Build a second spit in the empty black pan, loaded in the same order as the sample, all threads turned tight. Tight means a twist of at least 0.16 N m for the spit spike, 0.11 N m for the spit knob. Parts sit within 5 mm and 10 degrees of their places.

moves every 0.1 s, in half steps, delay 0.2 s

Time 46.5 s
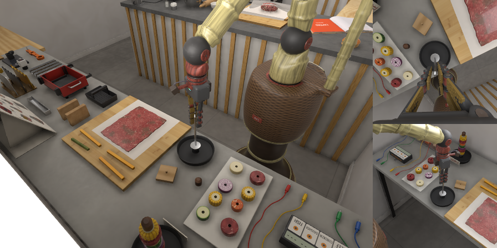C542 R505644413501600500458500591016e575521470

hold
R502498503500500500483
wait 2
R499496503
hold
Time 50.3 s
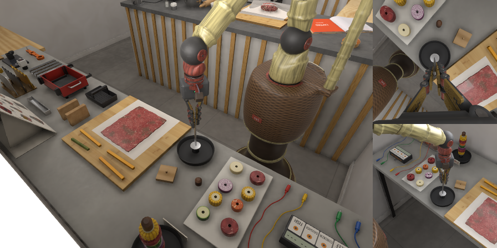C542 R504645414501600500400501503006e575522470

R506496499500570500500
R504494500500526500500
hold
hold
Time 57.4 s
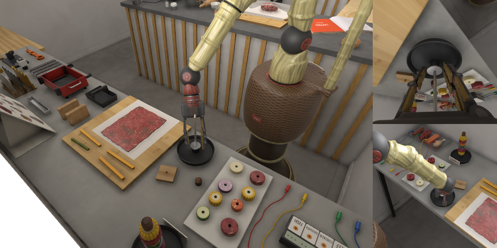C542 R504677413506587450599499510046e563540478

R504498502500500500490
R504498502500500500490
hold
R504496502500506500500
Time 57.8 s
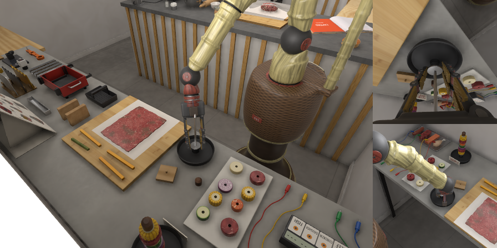C542 R503677413506586450600499510041e564540478

R506496501500528500500
R504494500500550500500
R504494500500560500500
R506492499500562500500
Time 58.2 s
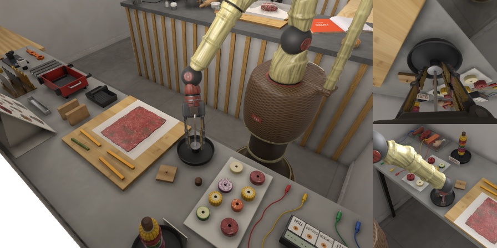C542 R503677413498586450600499495041e568538479

R506492499500562500500
R506492499500562500500
R505492497500562500500
R505492497500562500500
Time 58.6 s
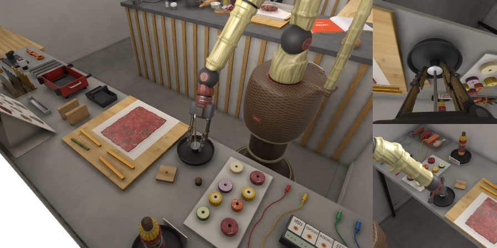C542 R504677413476587456587499451041e577535477

R505492497500562500500
R504492495500562500500
R504492495500562500500
R503492493498562501500e490494443
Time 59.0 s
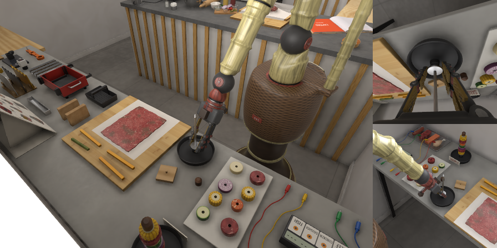C542 R504677413460587470560500420041e579532472

R502492492498562501500
R502492492498558501500
R501492494498548501500
R501492494498536501500
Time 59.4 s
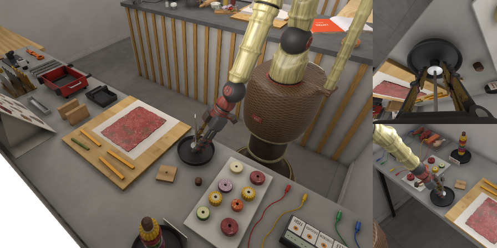C542 R505677413452587492517500401041e578529461

R501492494498532501500
R500492496498532501500
R500492496498532501500
R500492496498530501500
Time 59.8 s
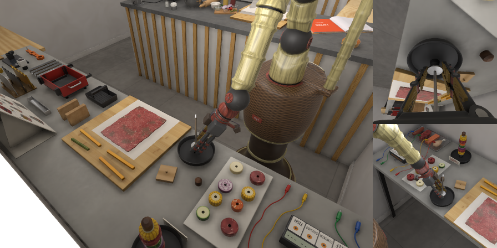C542 R505677412451587507487500401041e577530454

hold
R499492498498508501500
hold
hold
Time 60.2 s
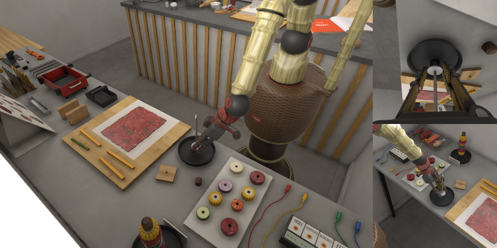C542 R505677412453587515470500405041e576532450

R499496503500500500500
hold
hold
hold
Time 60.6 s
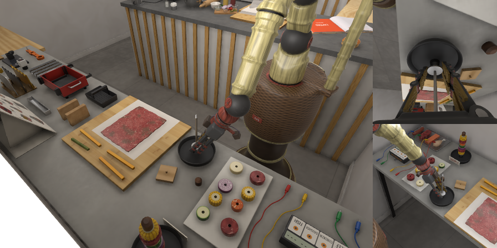C542 R505677412453587515470500405041e576532450

R499496503500500500516
hold
hold
hold
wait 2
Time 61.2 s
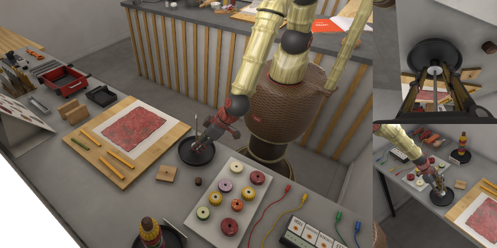C542 R505677411453587515470500405045e576532450

R504498502
R511492498498504501500
R522484493
R543476485
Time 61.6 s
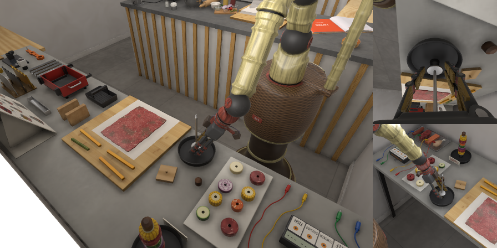C542 R505677411453587515470500405057e576532450

R562472478500498500500
R563474472500490500500
R552478470500482500500
R540484466502472499500
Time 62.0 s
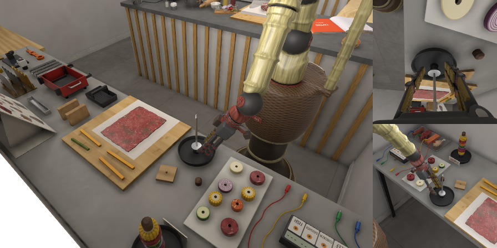C542 R517672406452587514471499404057e584528450

R532488461499464498500
R528488459499462498500
R529488460499462498500
R529488460500462500500
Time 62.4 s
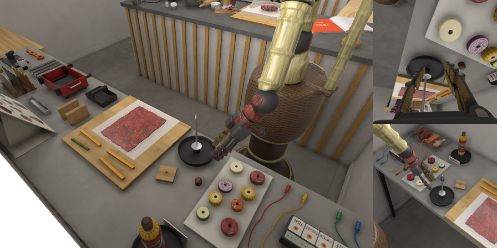C542 R524670399451587504492500400057e588525450

R529490460500460500500
R528490461500460500500
R528490461499462498500
R529488460497462499500
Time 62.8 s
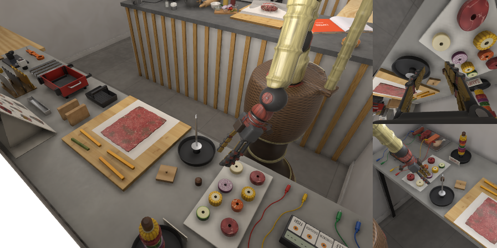C542 R531668389452587488525500403057e592523452

R528488459497462499500
R528488461500462500500
R528490461500462500500
R529490460500460500500
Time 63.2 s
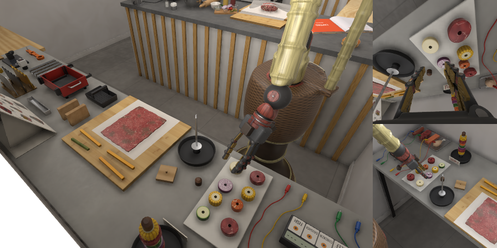C542 R537666379457587475551500414057e594521453

R530490462499460498500
R529490463497462499500
R528492461497462499500
R527494464500464500500
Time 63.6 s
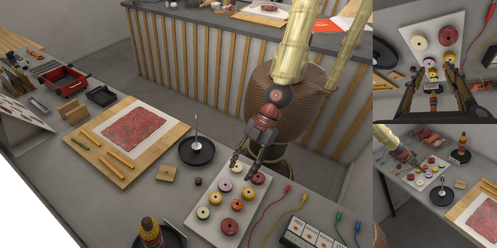C542 R543665371465587465571500430057e594520452

R522500467500468500500
R518512472500474500500
R513516480499480498500
R508516490499488498500
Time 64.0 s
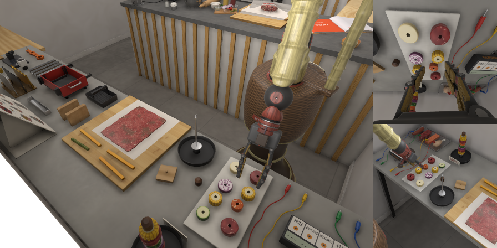C542 R548666362476587457588500452057e592521448

R502512496
R500506500
hold
hold
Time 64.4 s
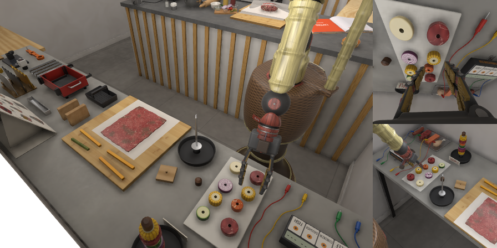C542 R549669360479587455590499457057e591524447

R499496503498500501500
hold
hold
R502498503
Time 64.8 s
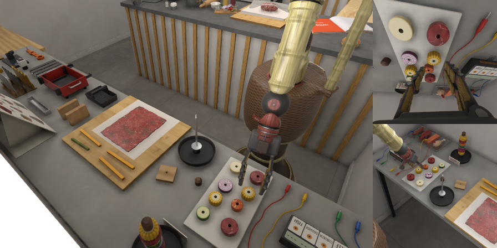C542 R549669360479587455590499457057e591524448

hold
hold
R499506503
R498516504
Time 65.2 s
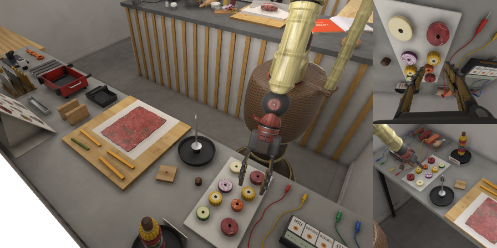C542 R549669360479587455590499457057e591525448

R497524502
R496528500
R497530499
R497524499
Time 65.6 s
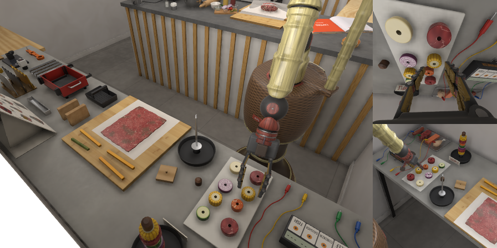C542 R549674360479587455590499456057e591528447

R500512500
R499506503
hold
R500500504
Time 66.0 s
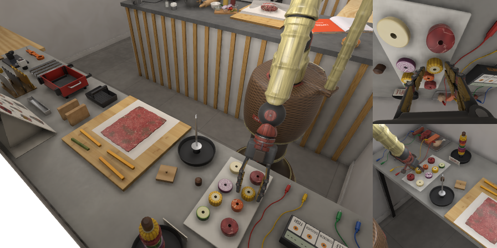C542 R548679359479587455590499457057e590534447

hold
hold
R501496502500500500484
hold
hold
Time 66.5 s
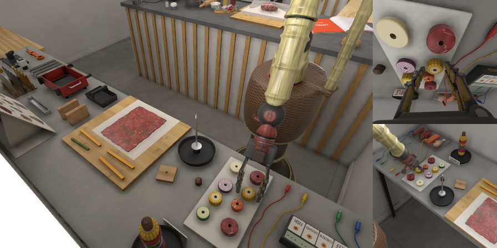C542 R548679359479587455590499457057e590534446

hold
hold
hold
hold
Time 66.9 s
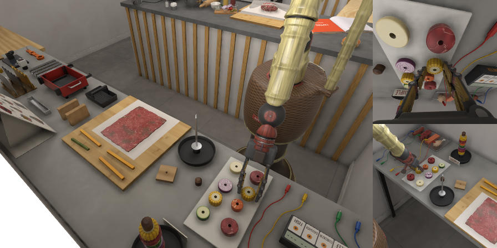C542 R548679359479587455590499457046e590534446

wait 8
R501496502
hold
hold
hold
